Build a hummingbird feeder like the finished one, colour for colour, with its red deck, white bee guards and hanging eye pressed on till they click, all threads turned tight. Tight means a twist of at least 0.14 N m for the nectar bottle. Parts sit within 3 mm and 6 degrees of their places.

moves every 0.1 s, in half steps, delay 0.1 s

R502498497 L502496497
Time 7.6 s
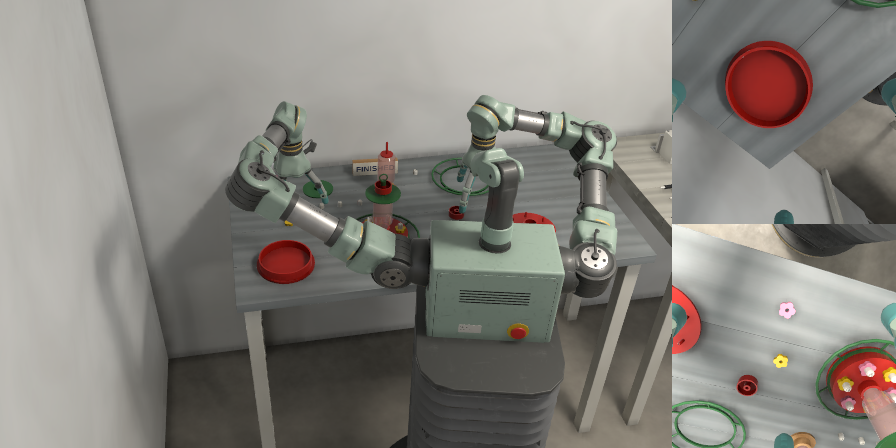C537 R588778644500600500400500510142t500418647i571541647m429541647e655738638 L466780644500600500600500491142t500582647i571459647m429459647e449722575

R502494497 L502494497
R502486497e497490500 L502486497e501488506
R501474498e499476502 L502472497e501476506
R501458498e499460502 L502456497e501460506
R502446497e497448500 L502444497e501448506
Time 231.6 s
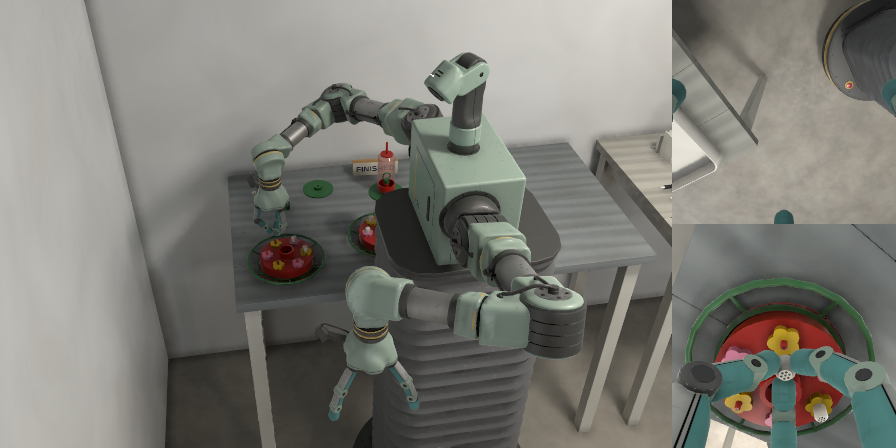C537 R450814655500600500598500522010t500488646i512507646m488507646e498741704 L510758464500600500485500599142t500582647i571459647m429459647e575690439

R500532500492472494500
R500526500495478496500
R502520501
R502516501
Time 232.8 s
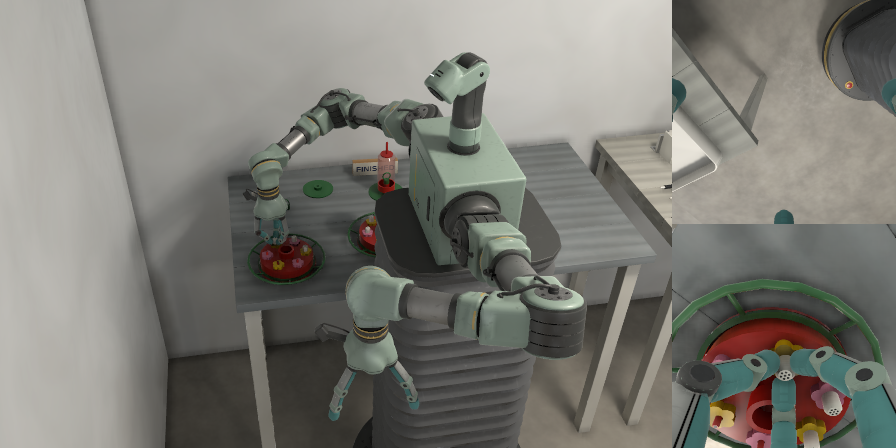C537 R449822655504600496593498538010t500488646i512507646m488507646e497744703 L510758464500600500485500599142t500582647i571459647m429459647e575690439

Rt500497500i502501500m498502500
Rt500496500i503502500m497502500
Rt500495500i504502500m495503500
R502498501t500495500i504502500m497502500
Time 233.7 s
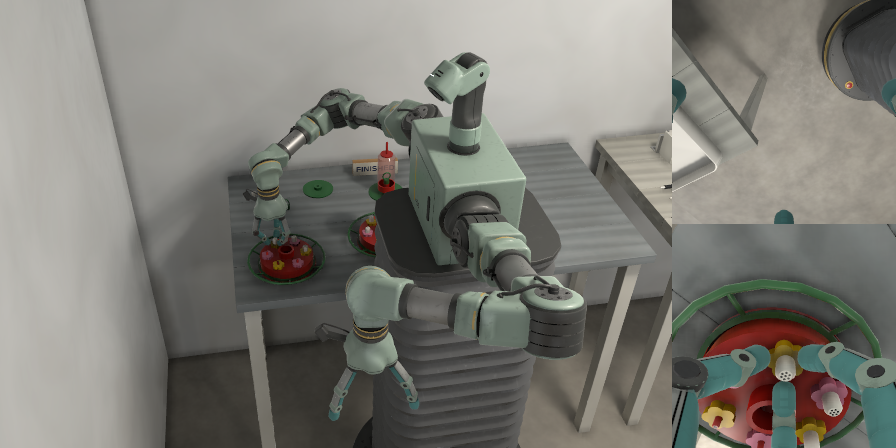C537 R449822655504600496593498538024t500480646i517510646m483510646e497744703 L510758464500600500485500599142t500582647i571459647m429459647e575690439

R498468509
R496458522
R487458546
R479468572502500501500
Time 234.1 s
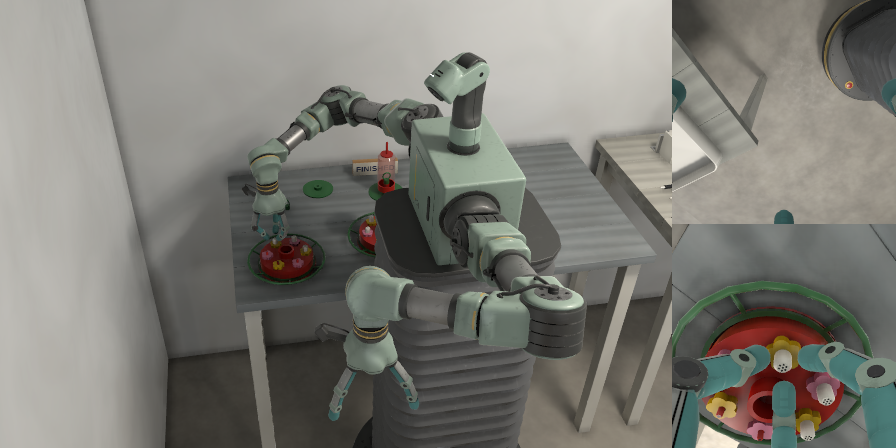C537 R449818656503600496593498538024t500480646i517510646m483510646e498743704 L510758464500600500485500599142t500582647i571459647m429459647e575690439

R470486598503500502500
R465502617505500504500
R462514627505500506500
R461518632
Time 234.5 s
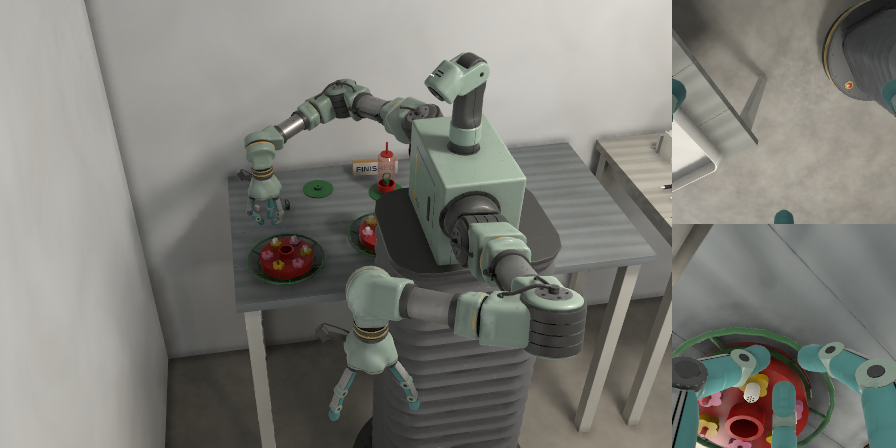C537 R444816672502600498593499538024t500480646i517510646m483510646e501739707 L510758464500600500485500599142t500582647i571459647m429459647e575690439

R460518633505500504500
R458518632503500502500
R460516626
R463516616
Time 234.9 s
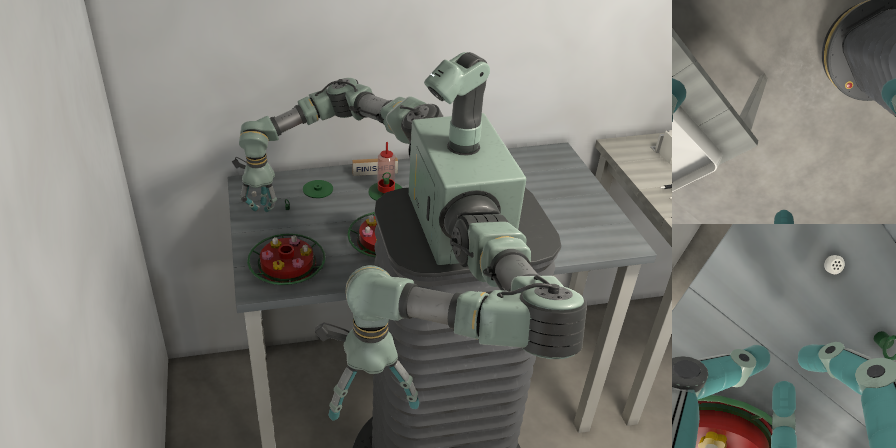C537 R437819691501600500593500538024t500480646i517510646m483510646e503739708 L510758464500600500485500599142t500582647i571459647m429459647e575690439

R472512595
R479508570
R490504543
hold
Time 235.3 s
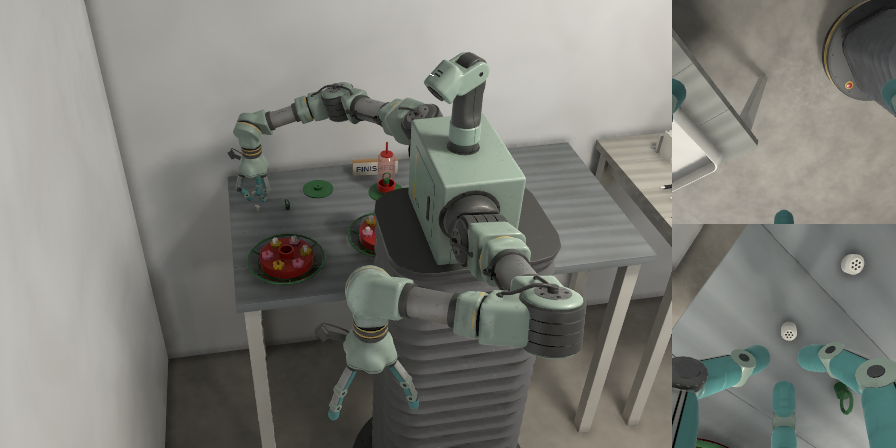C537 R432822707500600500593500538024t500480646i517510646m483510646e499741705 L510758464500600500485500599142t500582647i571459647m429459647e575690439

hold
hold
hold
R500518497i501500500m499501500
R498540496
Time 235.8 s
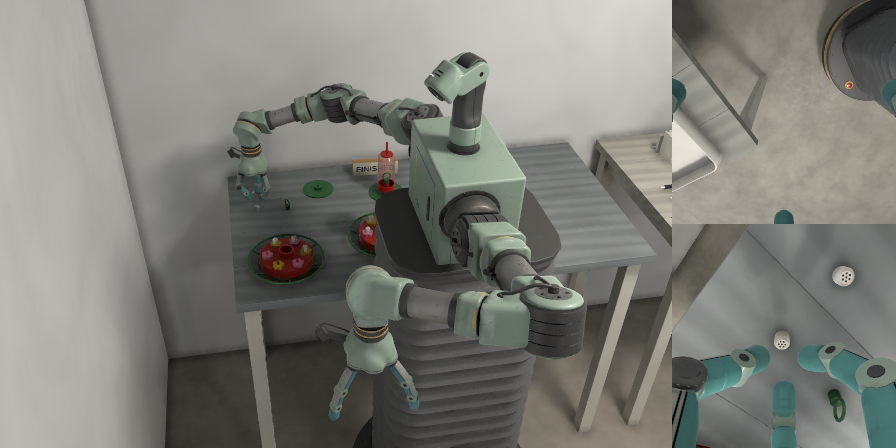C537 R431822710500600500593500538024t500480646i517510646m483510646e498741704 L510758464500600500485500599142t500582647i571459647m429459647e575690439

R498556496
R500556497
R503542500
R503526500
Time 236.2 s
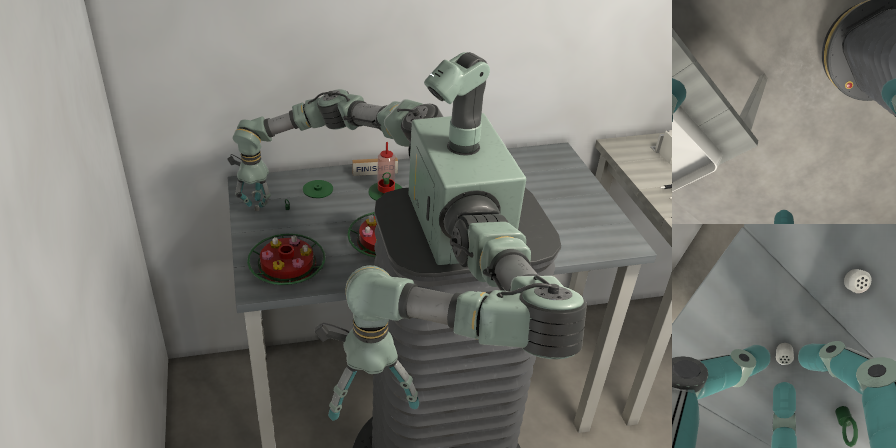C537 R430829710500600500593500538025t500480646i518510647m482511646e496745701 L510758464500600500485500599142t500582647i571459647m429459647e575690439

R503510500
hold
hold
hold
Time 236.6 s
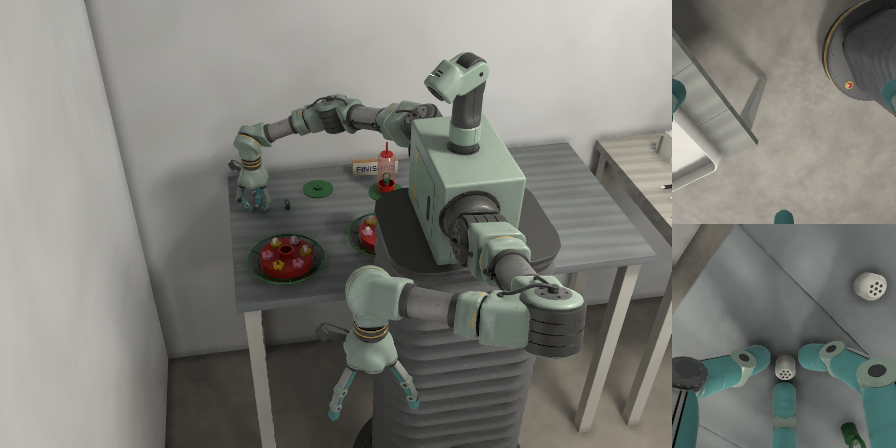C537 R431833710500600500593500538025t500480646i518510647m482511646e495747700 L510758464500600500485500599142t500582647i571459647m429459647e575690439

Rt500504500i496498500m504497500
hold
Ri496498500
Rt500504500i496498500m504498500
Ri496498500m504498500
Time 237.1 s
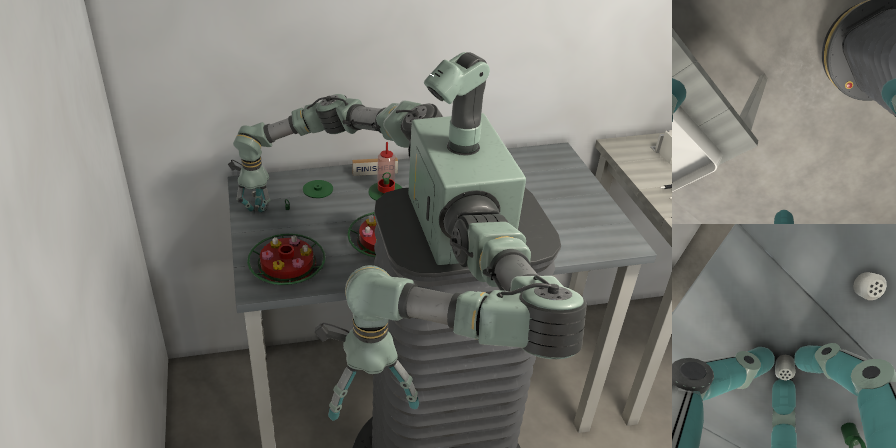C537 R430833710500600500593500538018t500483646i515509647m485508646e495747700 L510758464500600500485500599142t500582647i571459647m429459647e575690439

Rt500504500i496498500m504498500
Rt500504501i495497500m504498500
Rt500501500i497498499m503499499
Rt500503498i493496496m507496496
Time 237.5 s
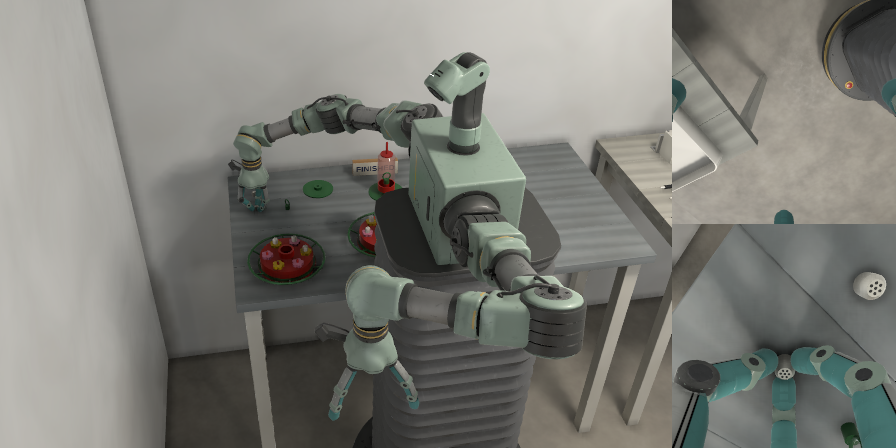C537 R431833710500600500593500538012t500486647i513507647m488507647e495747700 L510758464500600500485500599142t500582647i571459647m429459647e575690439

Rt500505496i491495494m509495494
R503492500
R503482500t500506497m508496496
R503466492500498500500i493496496
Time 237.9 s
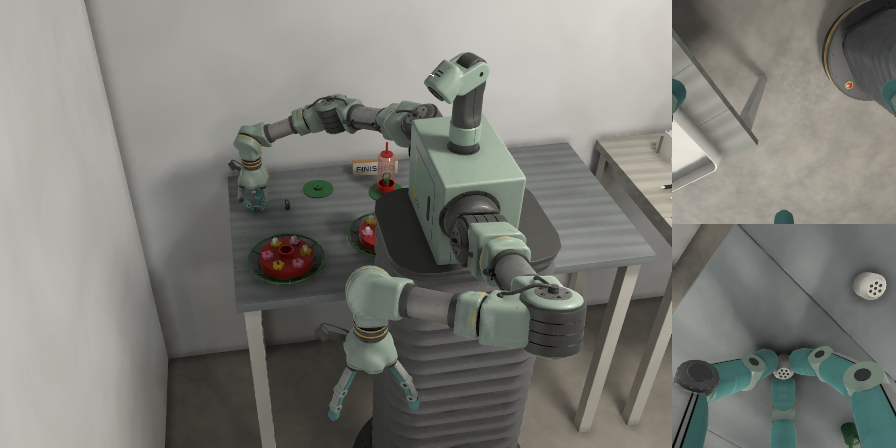C537 R431833710500600500593500538010t500486646i511506646m489506646e495747700 L510758464500600500485500599142t500582647i571459647m429459647e575690439

R507450478500496500500
R511442453500492500500
R519442426500488500500
R523450399500484500500
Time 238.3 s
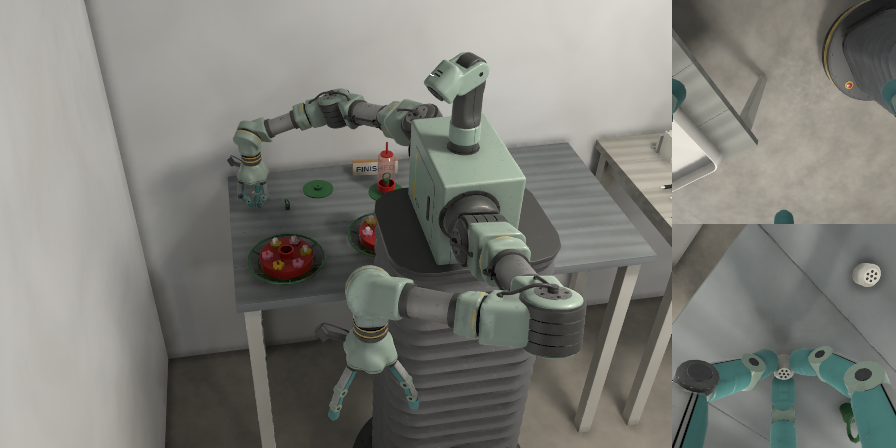C537 R431827707500600500592500539010t500487646i512506646m489506646e498744703 L510758464500600500485500599142t500582647i571459647m429459647e575690439

R526460381500482500500
R528468372500482500500
R529472368498482499500
R530472366498482499500
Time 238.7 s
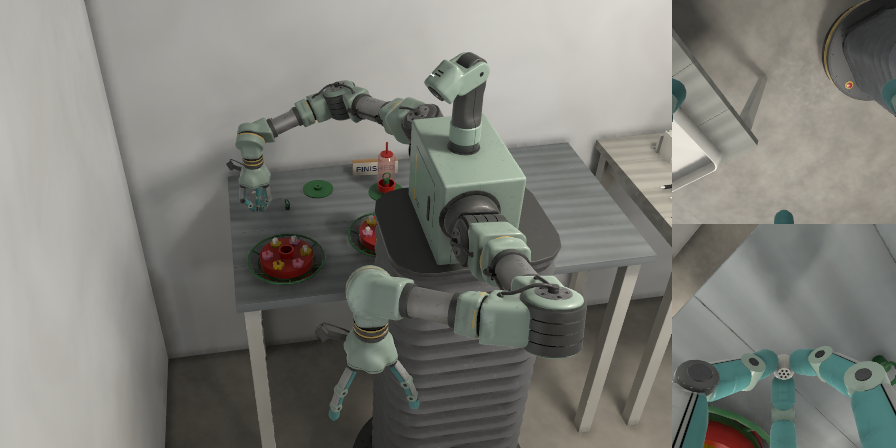C537 R435820690500600501588500548010t500487646i512506646m489506646e500740706 L510758464500600500485500599142t500582647i571459647m429459647e575690439

R530472366498482499500e475496483
R531474365500482500500e466498476
R530478366500482500500
R529482371500482500500
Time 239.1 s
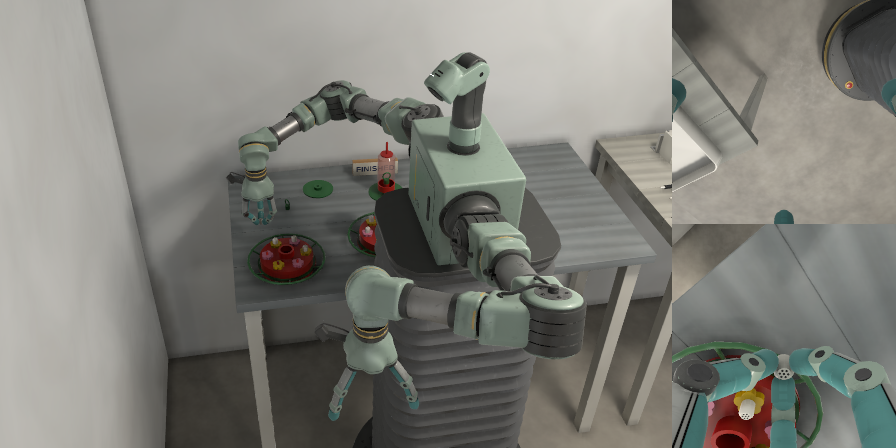C537 R439816668500600500583500556010t500487646i512506646m489506646e497739704 L510758464500600500485500599142t500582647i571459647m429459647e575690439

R526488381498484499500
R522490403498486499500
R517494429498490499500
R512496459
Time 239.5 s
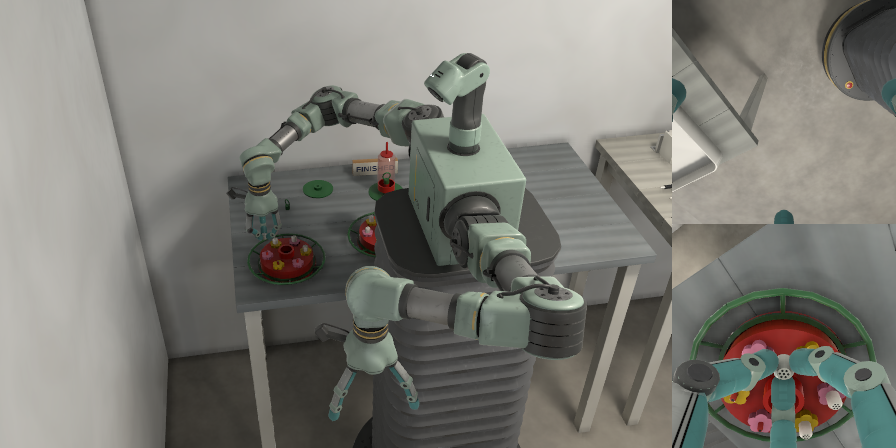C537 R443814648500600500577500564010t500487646i512506646m489506646e491741698 L510758464500600500485500599142t500582647i571459647m429459647e575691439

R508498481
R505498494
hold
hold
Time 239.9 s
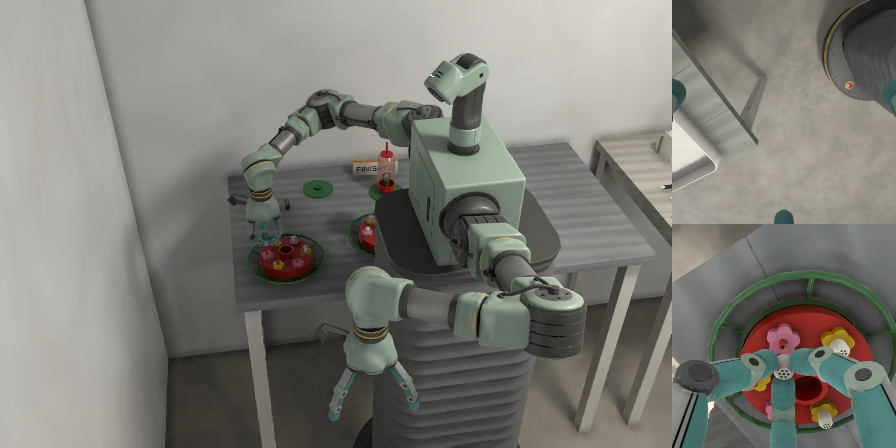C537 R445814642500600500575500566010t500487646i512506646m489506646e488741696 L510758464500600500485500599142t500582647i571459647m429459647e575691439

hold
R502512501502494501500
R503526500502490501500
R503534500502486501500
R503532500502486501500
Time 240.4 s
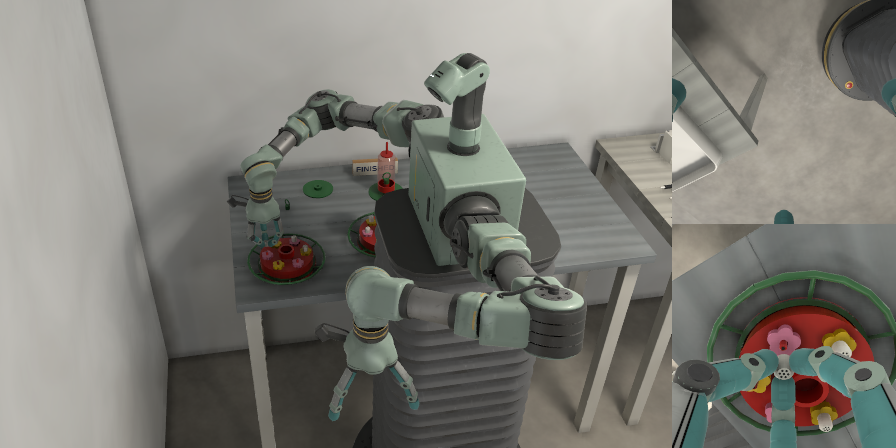C537 R445814642500600500574500567010t500487646i512506646m489506646e488742696 L510758464500600500485500599142t500582647i571459647m429459647e575691439

R501524498
R503520500
R502516501
R502514501i493495496m507497496
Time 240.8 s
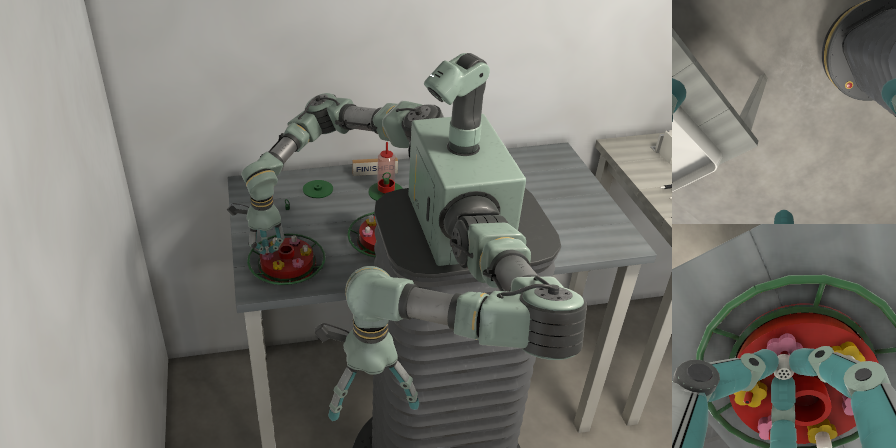C537 R445820642500600501569499572010t500487646i512506646m489506646e488744695 L510758464500600500485500599142t500582647i571459647m429459647e575691439

R502508501
hold
hold
hold
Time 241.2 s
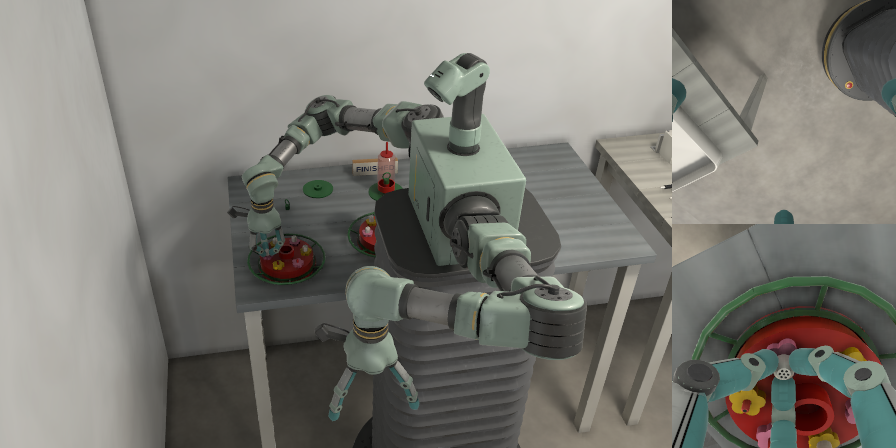C537 R445822642500600501569499572010t500487646i512506646m489506646e488745694 L510758464500600500485500599142t500582647i571459647m429459647e575691439

Rt500503498i497497498m504498498
Rt500501500i499500500m500500501
Rt500498500i501501500m499501500
Rt500497500i502501500m498501500
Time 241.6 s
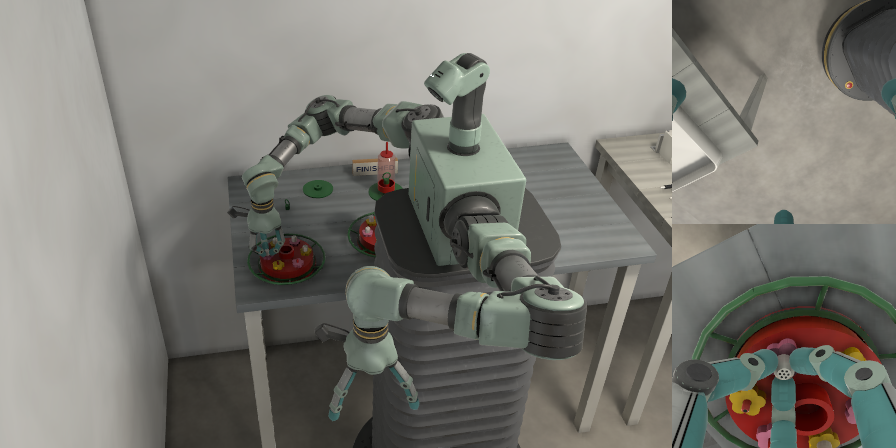C537 R445822642500600501569499572012t500486646i512507647m488507647e488745694 L510758464500600500485500599142t500582647i571459647m429459647e575691439

Rt500496500i503502500m497502500
Rt500495500i505503500m496503500
hold
Rm497502500
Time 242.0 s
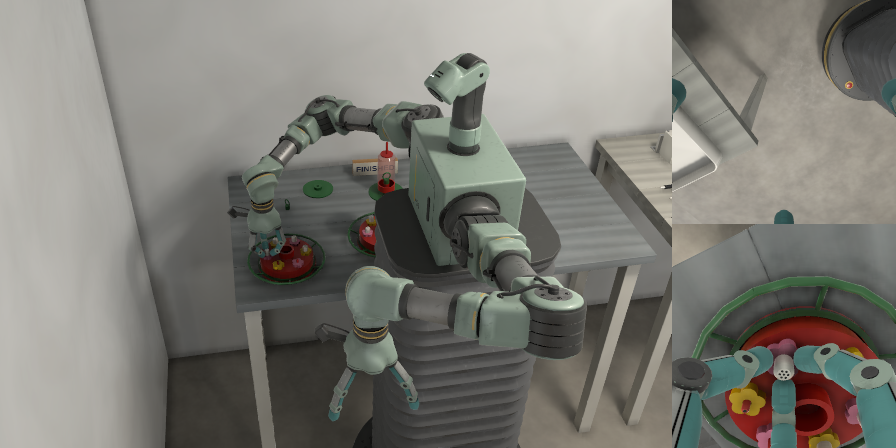C537 R445822642500600501569499572020t500481646i516509647m485509646e488745694 L510758464500600500485500599142t500582647i571459647m429459647e575691439

Ri501501500
hold
R502492501
R502482501t500500501
R503468510
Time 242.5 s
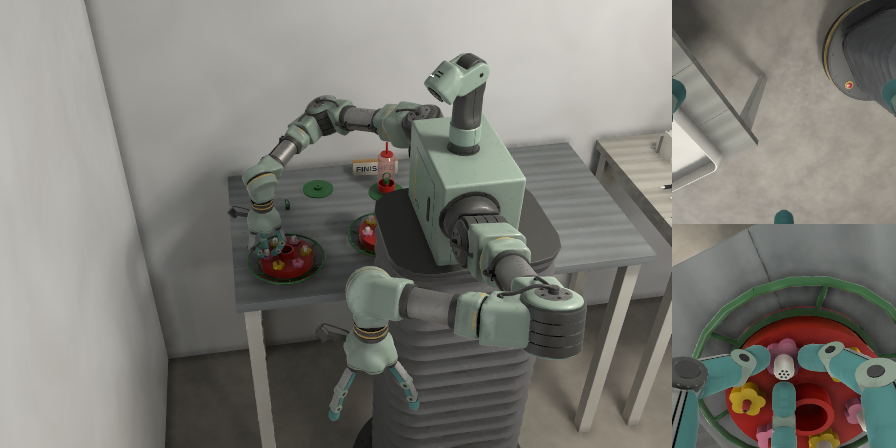C537 R445822642500600501569499572024t500480646i518510647m482510646e488745694 L510758464500600500485500599142t500582647i571459647m429459647e575691439

R504454524
R506452548
R510460576
R510474601
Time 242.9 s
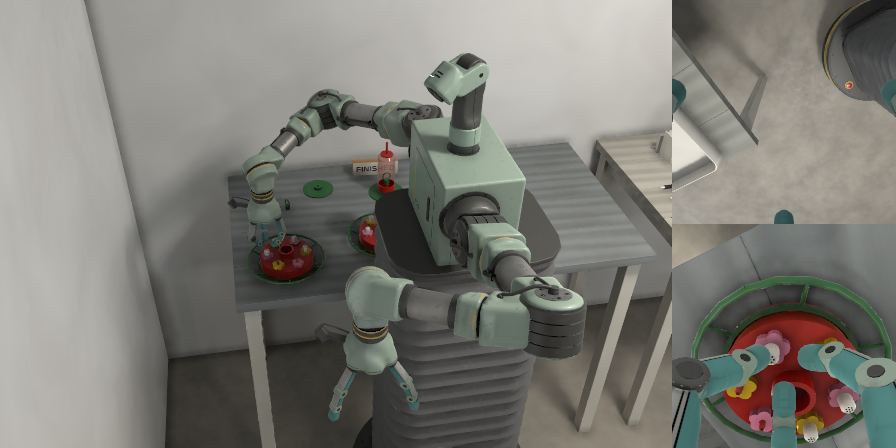C537 R445816646500600501569499572025t500480647i518510647m482510647e490742697 L510758464500600500485500599142t500582647i571459647m429459647e575691439

R511490623498500499500
R513500634
R513508639
R513510639
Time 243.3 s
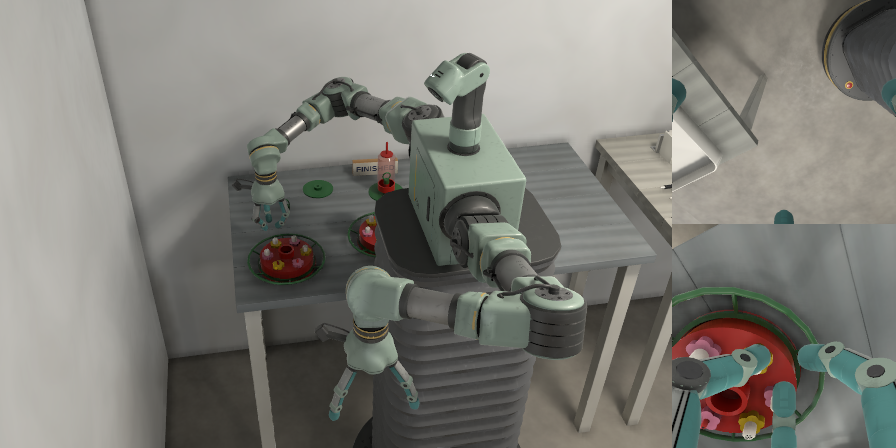C537 R447814665500600501569500572024t500480647i518510647m482510647e499737706 L510758464500600500485500599142t500582647i571459647m429459647e575691439

R512512638
R513512637
R513512637
R513512637
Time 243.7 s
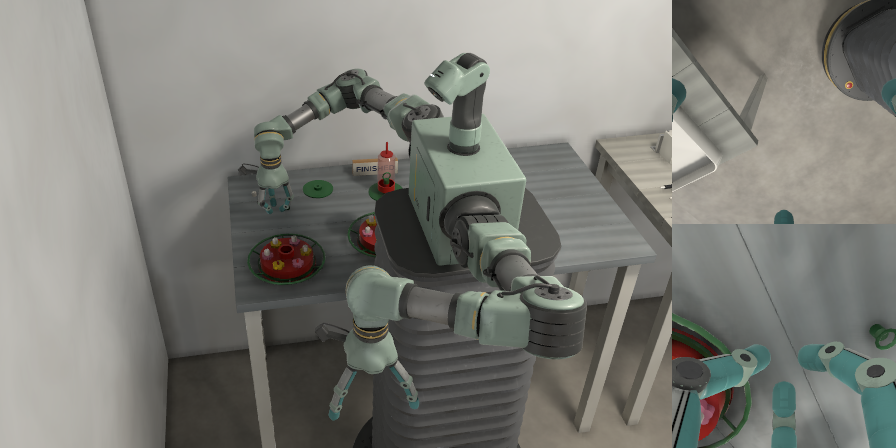C537 R448816688500600500569500572024t500480647i518510647m482510647e509734712 L510758464500600500485500599142t500582647i571459647m429459647e575691439

R513512637499500502500
R513512637
R513514637
R512514631
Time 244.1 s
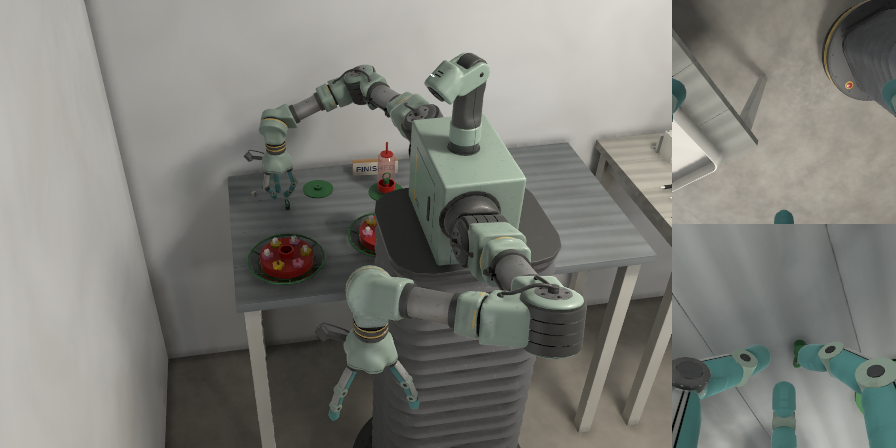C537 R450819710500600500569500572024t500480647i518510647m482510647e515733715 L510758464500600500485500599142t500582647i571459647m429459647e575691439

R512514621
R511510597
R509506570
R507502543
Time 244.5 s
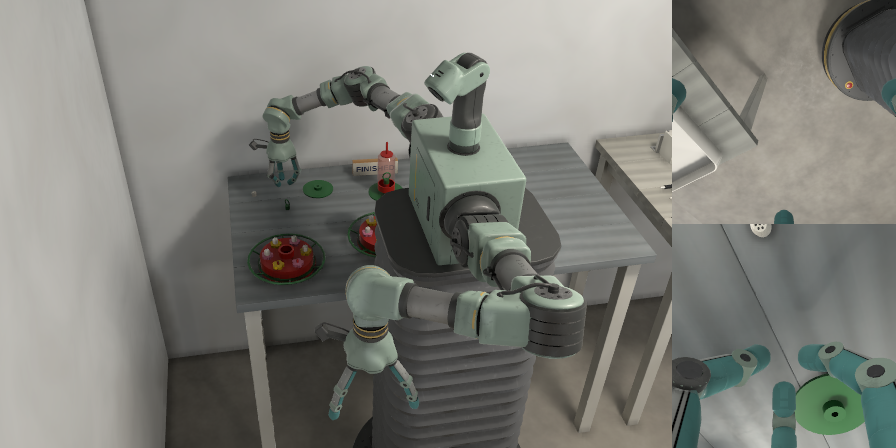C537 R452821729500600499569501572024t500480647i518510647m482510647e515734715 L510758464500600500485500599142t500582647i571459647m429459647e575691439

hold
R502498507
hold
hold
hold
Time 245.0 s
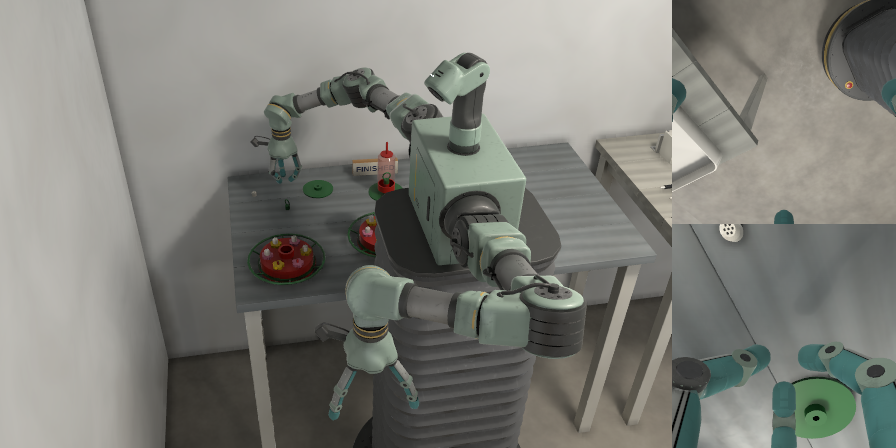C537 R452822733500600500569500572024t500480647i518510647m482510647e514735715 L510758464500600500485500599142t500582647i571459647m429459647e575691439

B503500500
B513500500
B527500500
B539500500
B545501500
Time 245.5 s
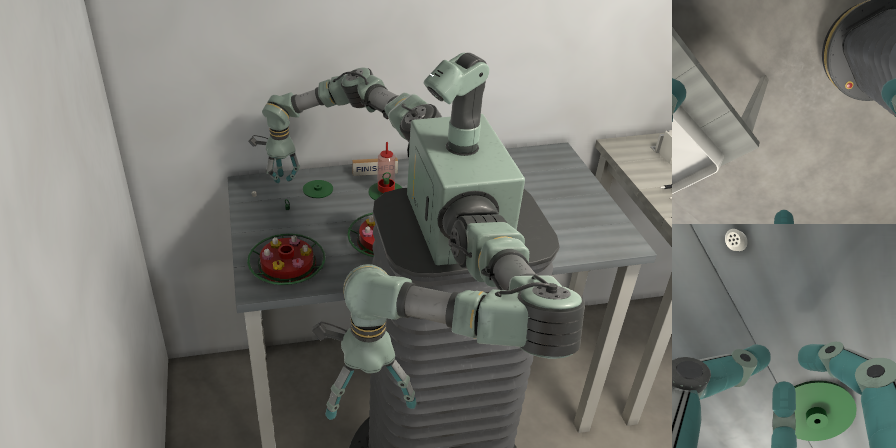C537 R449821733499600500569501572024t500480647i518510647m482510647e509735714 L507757464499600500485500599142t500582647i571459647m429459647e570690438

B545501501
B539501501
B528500500
B513500500
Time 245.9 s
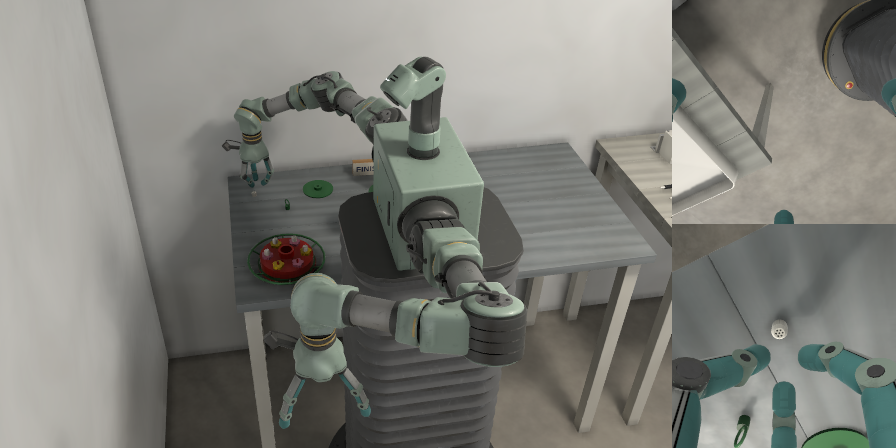C537 R428823729501600500569500572024t500480647i518510647m482510647e492735711 L486759460501600500485500599142t500582647i571459647m429459647e553690435

hold
hold
hold
hold
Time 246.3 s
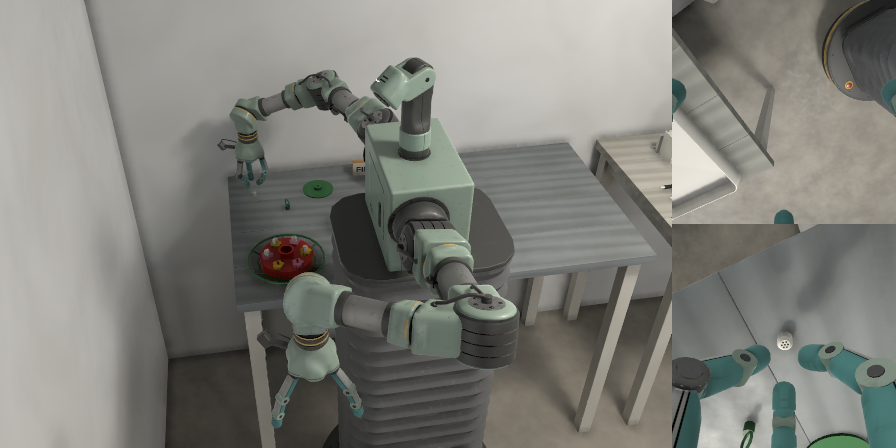C537 R428821729499600500569501572024t500480647i518510647m482510647e490734711 L486758460500600500485500599142t500582647i571459647m429459647e552691435

hold
hold
hold
hold
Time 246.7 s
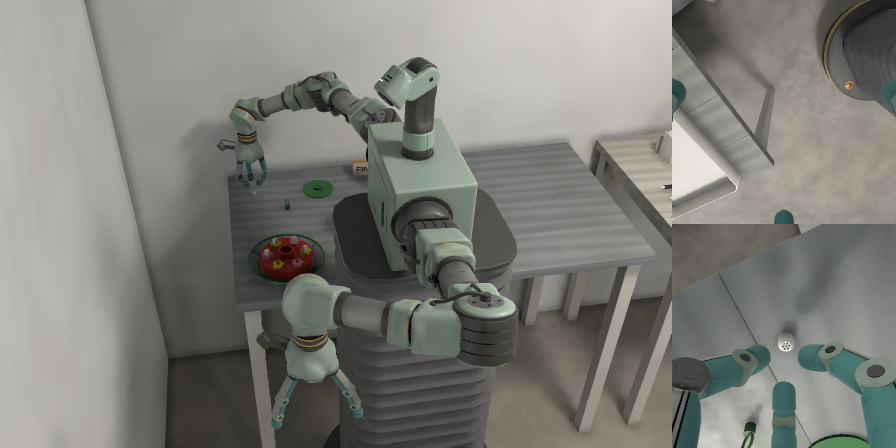C537 R426822729500600500569500572024t500480647i518510647m482510647e488735710 L484758460501600500485500599142t500582647i571459647m429459647e550690435

hold
hold
hold
hold
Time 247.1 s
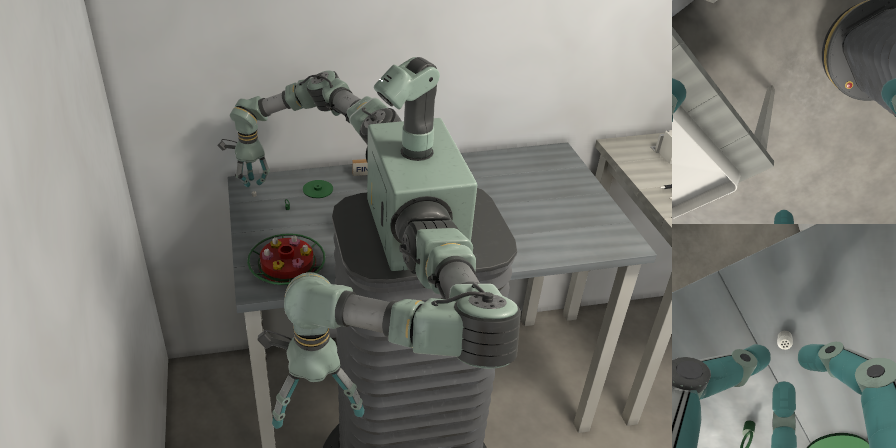C537 R427822729500600500569500572024t500480647i518510647m482510647e489735711 L485758460500600500485500599142t500582647i571459647m429459647e551691435

R498520499t500499500
R500540500
R503556500
R503556500
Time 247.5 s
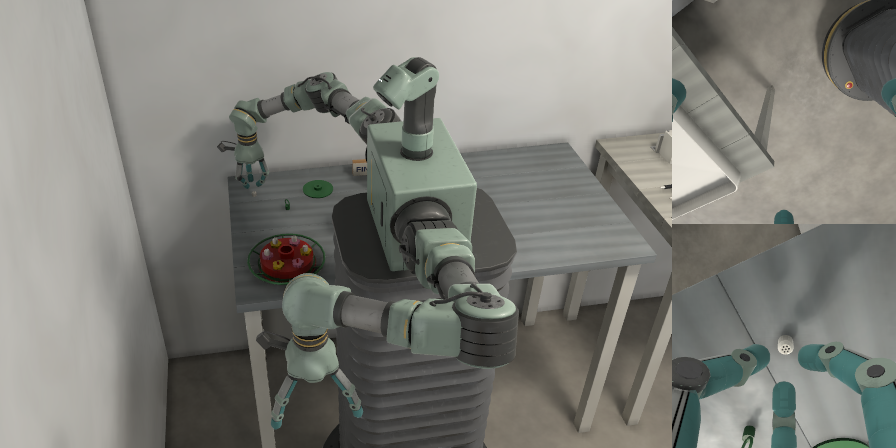C537 R426824729500600500569500572025t500479647i518510647m482510647e488737710 L485758460500600500485500599142t500582647i571459647m429459647e550691435

R503542500
R501526498
hold
R501502498
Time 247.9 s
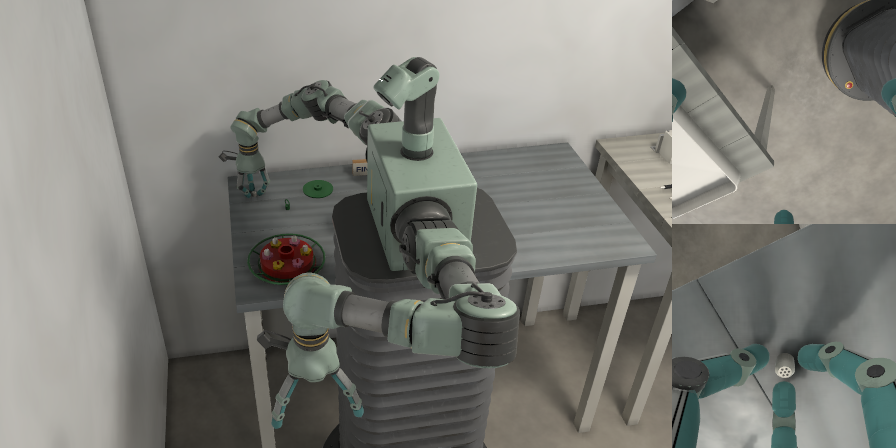C537 R426833729500600500569500572025t500479647i518510647m482510647e485741708 L485758460500600500485500599142t500582647i571459647m429459647e550691435

hold
hold
Rt500505500i496498500m503498500
Rt500506500m504498500
Rt500506500i495497500m504498500
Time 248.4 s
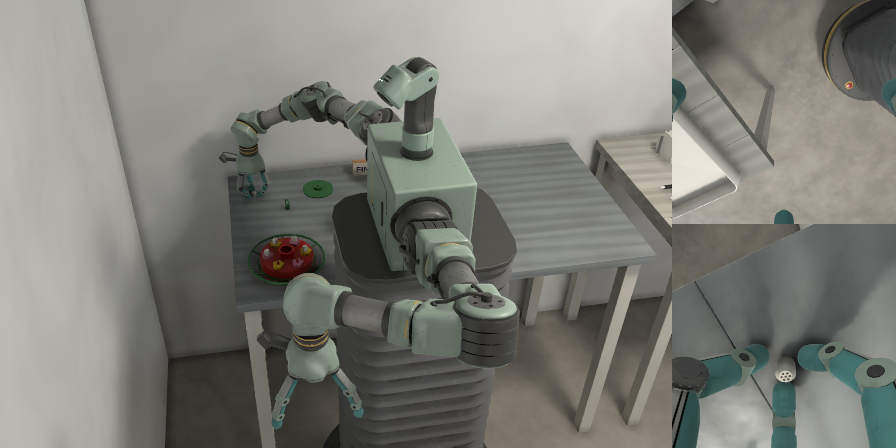C537 R426833729500600500569500572024t500480647i517510647m483510647e485742707 L485758460500600500485500599142t500582647i571459647m429459647e550691435

Rt500506500i495497500m504497500
Rt500506500i495497500m504497500
Ri496497500m504497500
Rt500503498i496498498m503498498
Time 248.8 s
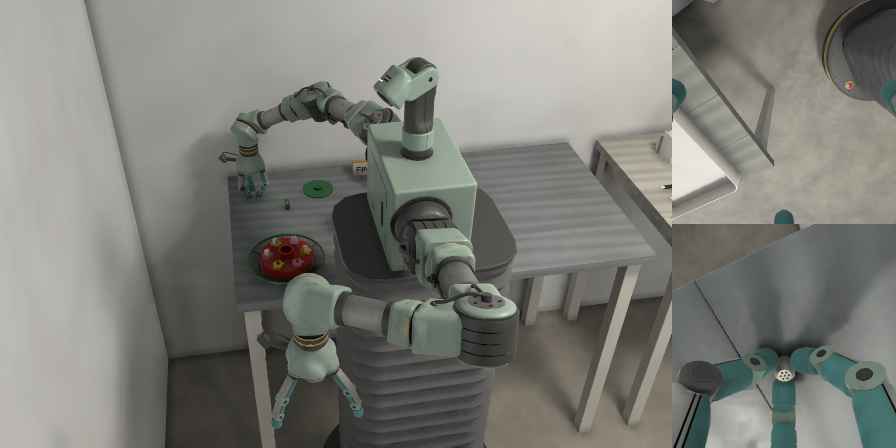C537 R426833729500600500569500572012t500487647i512507647m487508647e485742707 L485758460500600500485500599142t500582647i571459647m429459647e550691435

Rt500506496i492496495m508496495
R503496500t500507495i491495494m509495494
R503486500
R502474497t500506497
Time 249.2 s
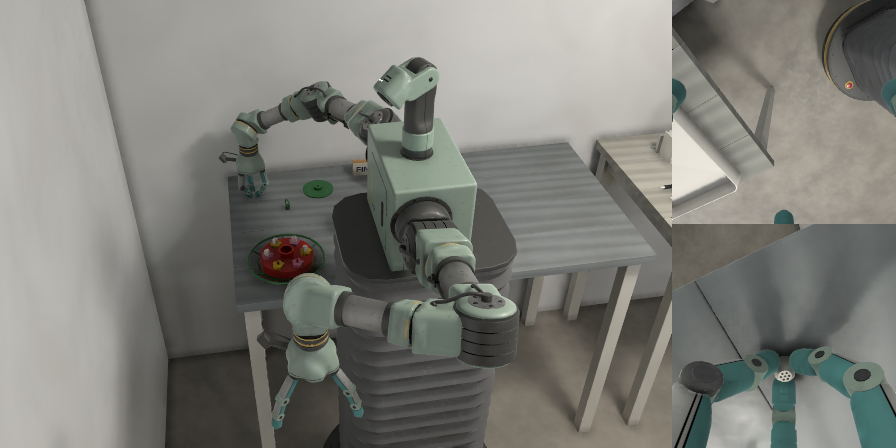C537 R426833729500600500569500572010t500488646i511507647m488507646e485742707 L485758460500600500485500599142t500582647i571459647m429459647e550691435

R503458482m508496496
R501448463
R502448433
R500454406
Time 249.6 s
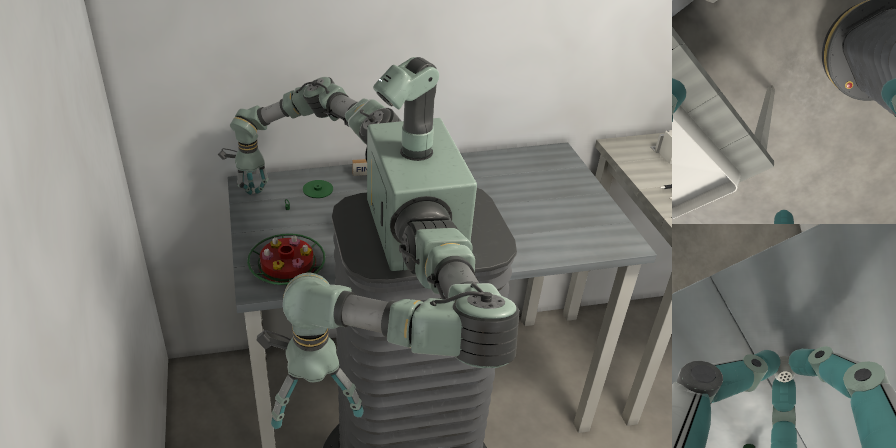C537 R426828727500600500569500572010t500488646i511506646m488507646e488738709 L485758460500600500485500599142t500582647i571459647m429459647e550691435

R501466382
R500476366500502500500
R501482359
R500484356
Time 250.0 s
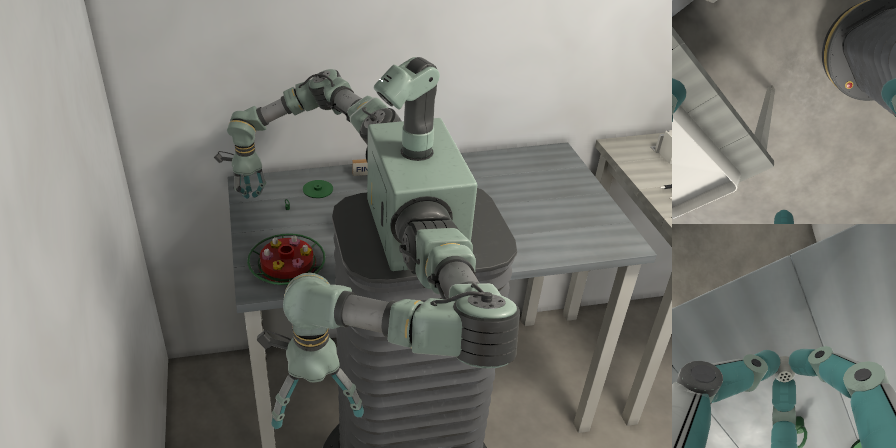C537 R426822710500600500569500572010t500488646i511506646m488507646e491734711 L485758460500600500485500599142t500582647i571459647m429459647e550691435

R500484356
R501484359
R501484359
R501486359
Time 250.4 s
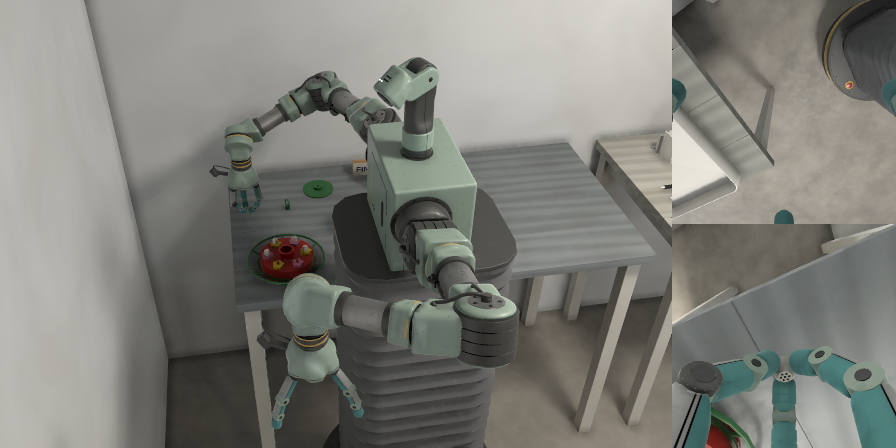C537 R426820690500600500570500572010t500488646i511506646m488507646e488735710 L485758460500600500485500599142t500582647i571459647m429459647e550691435

R499486358
R499486358498502499500e436522458
R499484358e428522449
R501484359e426518445
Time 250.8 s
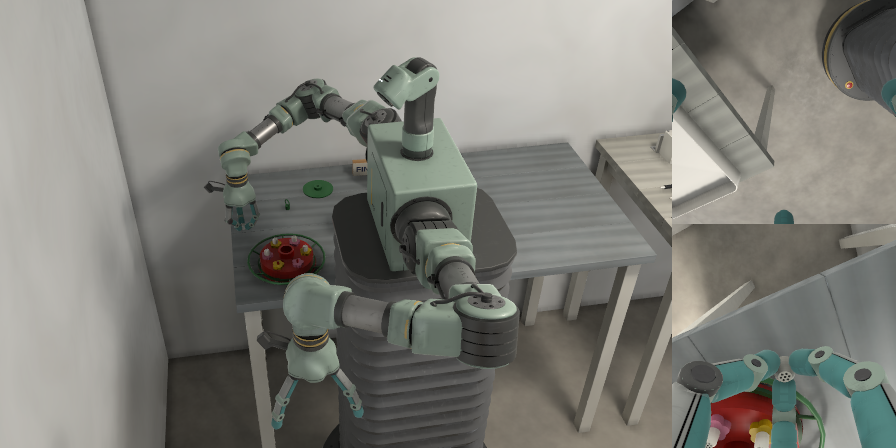C537 R425818664500600500570500571010t500488646i511506646m488507646e479739705 L485758460500600500485500599142t500582647i571459647m429459647e550691435

R501484359e423526436
R501486359e423526430
R501486359
R501484362
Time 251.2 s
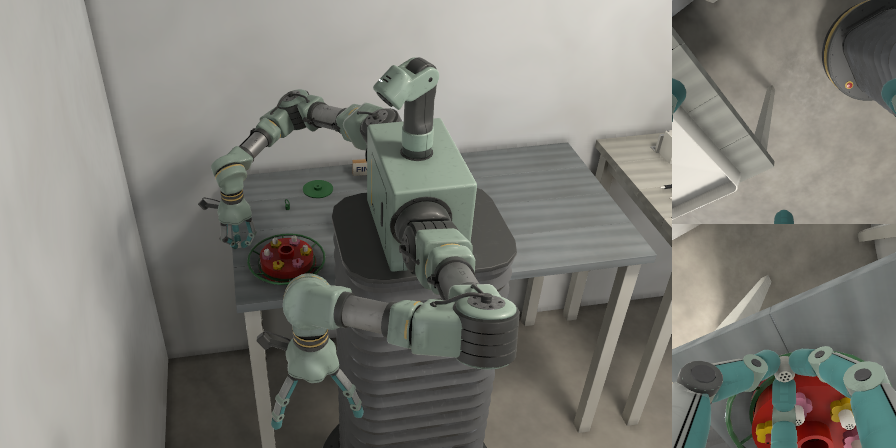C537 R425816641500600500571500571010t500488646i511506646m488507646e467742695 L485758460500600500485500599142t500582647i571459647m429459647e550691435

R502484370499502502500
R503486386
R502490413
R501492440
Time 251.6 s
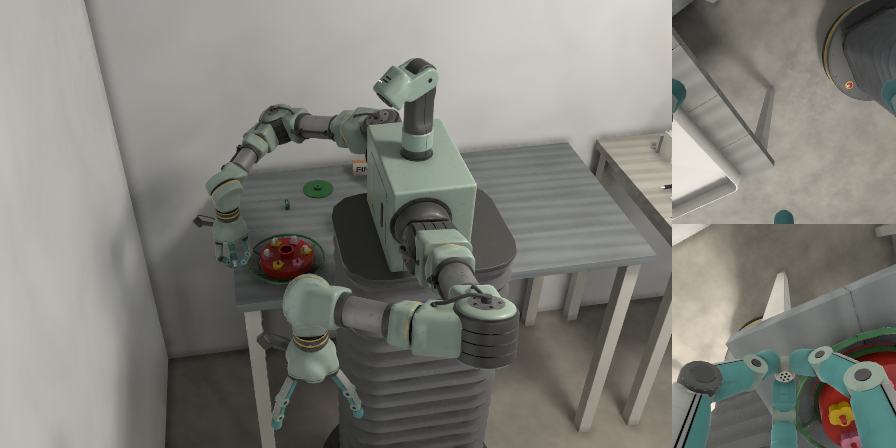C537 R425814619500600500571500570010t500488646i511506646m488507646e456746682 L485758460500600500485500599142t500582647i571459647m429459647e551691435

R502496468
hold
Ri492496496m508495496
hold
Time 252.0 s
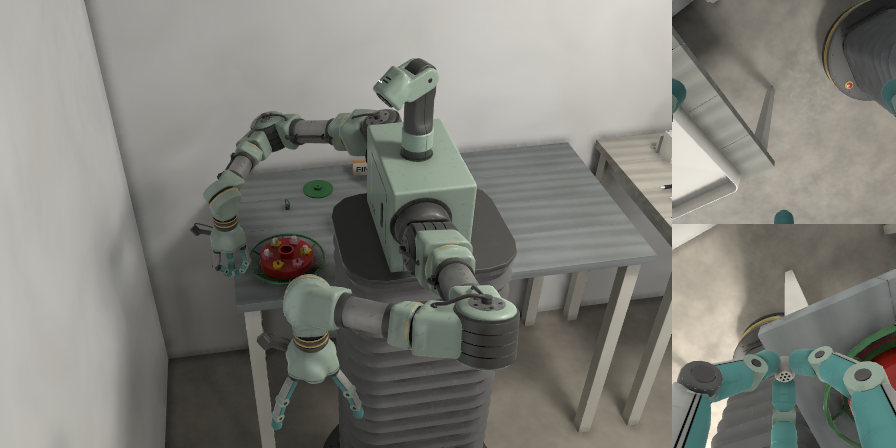C537 R425813611500600500571501570010t500488646i511506646m488507646e452747676 L485758459500600500485500599142t500582647i571459647m429459647e551691435

hold
hold
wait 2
R502498504
hold
